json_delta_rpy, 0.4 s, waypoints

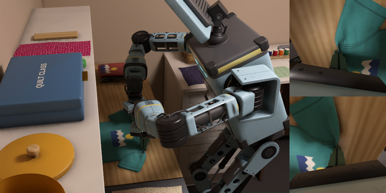R 431 -124 14, 1 2 -100, -90 -43 -2, 2. L 420 76 14, 0 0 -100, 94 -35 0, 2. Base. Camera 601 1244 990, -13 -85 -52, -99 16 -1

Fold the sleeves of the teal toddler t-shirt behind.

{"right": {"position": {"x": -1.6, "y": -1.7, "z": 11.7}, "rotation": {"roll": 1.1, "pitch": 0.6, "yaw": -2.0}}, "left": {"position": {"x": -2.3, "y": 1.4, "z": 10.1}, "rotation": {"roll": -1.4, "pitch": 0.2, "yaw": 0.7}, "grip": 0.00}, "base": {"forward": 0.1, "left": 0.0, "turn_left": 0.0}}
